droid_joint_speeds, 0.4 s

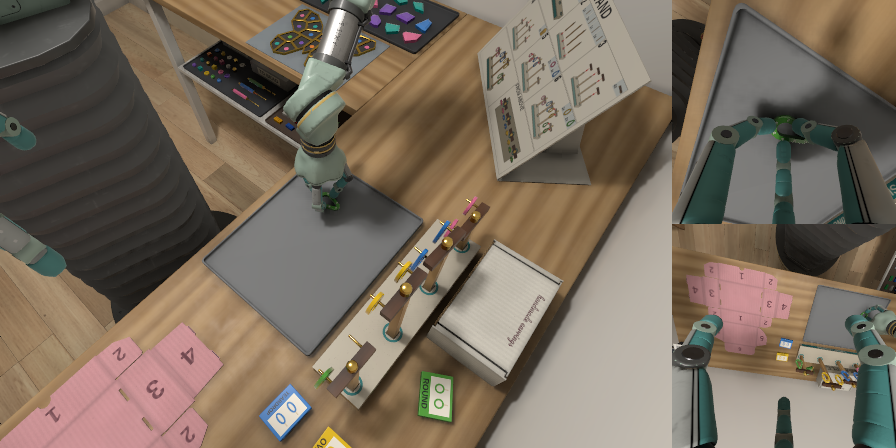R joints 106 10 -84 92 -116 122 132, 452 22 436, 0 0 -100, 0 100 0, 142, tips 0 -82 147, 71 41 147, -71 41 147. L joints 52 70 -98 114 74 -67 -28, 311 384 22, 0 0 -100, 19 98 0, 23, tips 0 19 146, 17 -10 146, -17 -10 146. Torso joints 496. Base. Camera 742 191 690, -46 23 -86, 50 87 -3

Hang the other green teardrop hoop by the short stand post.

[0.00, 0.00, 0.00, 0.01, 0.00, 0.00, 0.00, 0.00, 0.000, 0.000, 0.000, 0.000, 0.000, 0.000, 0.000, 0.000, 0.000, 0.07, 0.06, 0.03, 0.15, -0.02, -0.14, 0.12, 0.94, 0.000, 0.000, 0.000, 0.000, 0.000, 0.000, 0.000, 0.000, 0.000, 0.000, 0.000, 0.000, 0.000]
